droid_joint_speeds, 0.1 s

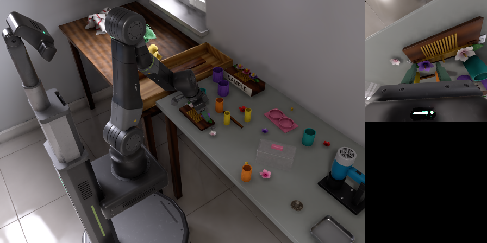R joints -12 20 124 -34 20 60, 442 -18 45, 35 -12 -93, 31 95 0, 51. Torso joints 352. Base. Camera -240 -916 1068, 39 62 -69, 82 -57 -5

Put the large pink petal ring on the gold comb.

[0.00, 0.00, 0.00, 0.00, 0.00, 0.00, 0.50, 0.000, 0.000, 0.000, 0.00]
